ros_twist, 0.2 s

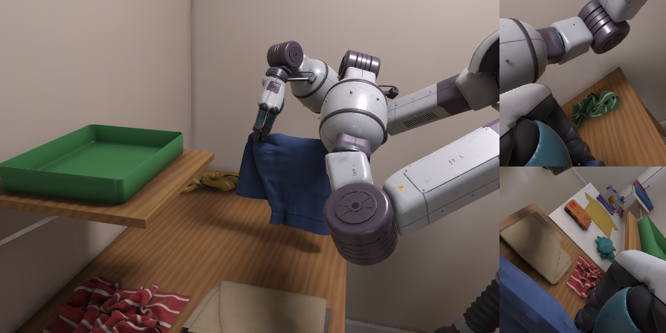R 697 -91 333, 25 0 -97, 1 100 0, 3, tips 22 35 153, 29 58 153, 7 60 154. L 485 -110 328, 16 3 -99, -19 98 0, 2, tips 20 -37 153, 29 -59 154, 6 -60 154. Base. Camera 467 1104 669, 20 -92 -33, -97 -23 4

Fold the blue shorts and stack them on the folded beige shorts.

right_twist: {linear: {x: 0.000, y: 0.000, z: 0.000}, angular: {x: 0.00, y: 0.00, z: 0.00}}
right_gripper: {position: 0.000}
right_thumb: {thumb_x: 0.000, thumb_y: 0.000, thumb_z: 0.000}
right_index: {index_x: 0.000, index_y: 0.000, index_z: 0.000}
right_middle: {middle_x: 0.000, middle_y: 0.000, middle_z: 0.000}
left_twist: {linear: {x: 0.000, y: 0.000, z: 0.000}, angular: {x: 0.00, y: 0.00, z: 0.00}}
left_gripper: {position: 0.000}
left_thumb: {thumb_x: 0.000, thumb_y: 0.000, thumb_z: 0.000}
left_index: {index_x: 0.000, index_y: 0.000, index_z: 0.000}
left_middle: {middle_x: 0.000, middle_y: 0.000, middle_z: 0.000}
cmd_vel: {linear: {x: -0.002, y: 0.000}, angular: {z: 0.00}}
